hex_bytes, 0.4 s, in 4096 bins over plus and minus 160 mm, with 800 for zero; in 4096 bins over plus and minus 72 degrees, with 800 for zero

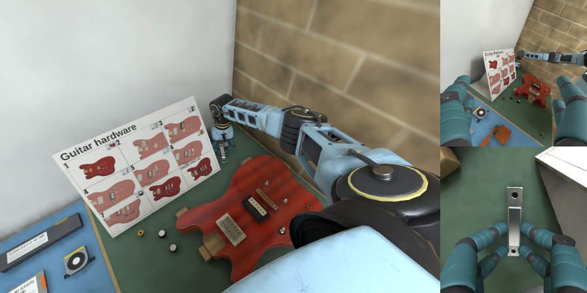R 9 650 556, 0 100 0, -98 0 -18, 13, tips 19 -14 131, 19 15 131, -19 14 131, -19 -15 131. L -470 305 -62, 51 14 85, 82 -37 -44, 112, tips 19 66 131, 19 -66 131, -19 -66 131, -19 66 131. Base. Head -38 49. Camera 664, 0 75 66, 100 0 0

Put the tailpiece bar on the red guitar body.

7EA78B59A8038057DDFFF8008008008008008008008008008008008008027FD807800800800000800800800800800800800800800800800800800800800800800
